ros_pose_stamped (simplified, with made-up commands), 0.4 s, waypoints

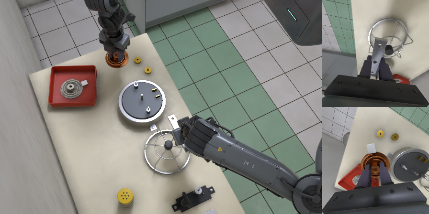R 464 -256 141, 1 0 -100, -63 78 -1, 26. L 380 113 143, 0 -34 -94, 100 2 0, 24. Base. Camera 642 432 1219, -20 -37 -91, -91 41 4
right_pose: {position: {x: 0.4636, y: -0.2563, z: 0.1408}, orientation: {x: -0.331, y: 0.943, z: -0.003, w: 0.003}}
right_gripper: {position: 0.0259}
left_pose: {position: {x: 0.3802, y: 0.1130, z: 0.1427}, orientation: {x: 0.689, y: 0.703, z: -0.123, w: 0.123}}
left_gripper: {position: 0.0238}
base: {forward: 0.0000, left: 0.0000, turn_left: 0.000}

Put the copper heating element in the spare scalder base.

right_pose: {position: {x: 0.4403, y: -0.1270, z: 0.1409}, orientation: {x: -0.100, y: 0.995, z: 0.001, w: 0.000}}
right_gripper: {position: 0.0000}
left_pose: {position: {x: 0.3801, y: 0.1134, z: 0.1432}, orientation: {x: 0.689, y: 0.703, z: -0.123, w: 0.124}}
left_gripper: {position: 0.0000}
base: {forward: 0.0000, left: 0.0001, turn_left: 0.000}
